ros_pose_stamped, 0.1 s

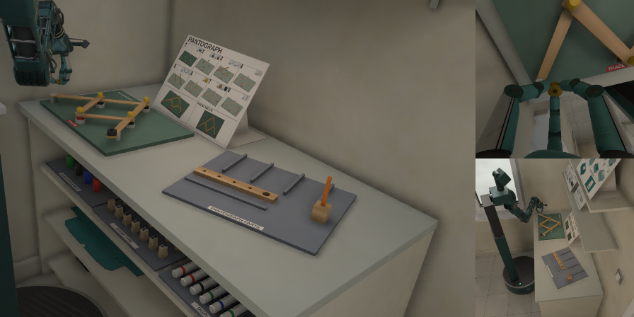R 462 291 888, 0 -1 -100, -91 -41 0, 21, tips 0 -18 152, 16 9 152, -16 9 152. Base. Camera -629 -916 1393, 82 38 -43, 47 -88 12
pose: {position: {x: 0.4619, y: 0.2912, z: 0.8879}, orientation: {x: 0.840, y: -0.543, z: 0.003, w: 0.003}}
gripper: {position: 0.0206}
thumb: {thumb_x: 0.0000, thumb_y: -0.0181, thumb_z: 0.1522}
index: {index_x: 0.0164, index_y: 0.0095, index_z: 0.1520}
middle: {middle_x: -0.0161, middle_y: 0.0093, middle_z: 0.1519}
base: {forward: 0.0000, left: 0.0000, turn_left: 0.000}

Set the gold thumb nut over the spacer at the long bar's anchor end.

pose: {position: {x: 0.4683, y: 0.3213, z: 0.8766}, orientation: {x: 0.863, y: -0.506, z: 0.003, w: -0.001}}
gripper: {position: 0.0056}
thumb: {thumb_x: 0.0000, thumb_y: -0.0098, thumb_z: 0.1486}
index: {index_x: 0.0058, index_y: 0.0033, index_z: 0.1465}
middle: {middle_x: -0.0068, middle_y: 0.0037, middle_z: 0.1475}
base: {forward: -0.0001, left: 0.0000, turn_left: 0.000}
